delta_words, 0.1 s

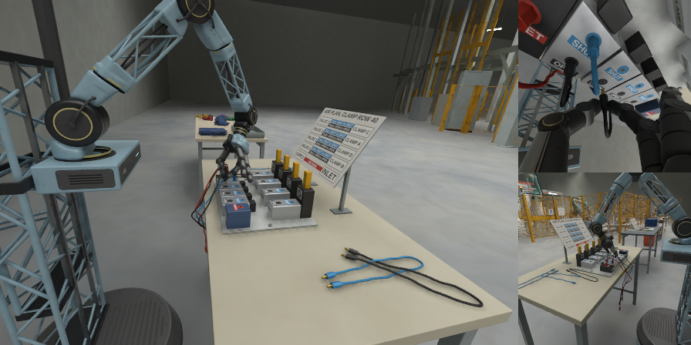R -117 333 946, -23 80 -55, 87 -9 -49, 6, tips 0 -16 175, 30 101 174, 0 13 178, -30 102 173. Base. Camera 1309, 2 32 95, 100 -5 0

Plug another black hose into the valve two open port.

R right 1 down 5 away 3 tipnear 1 close 6t500530484i500507496m500455469r500500500 B500500500
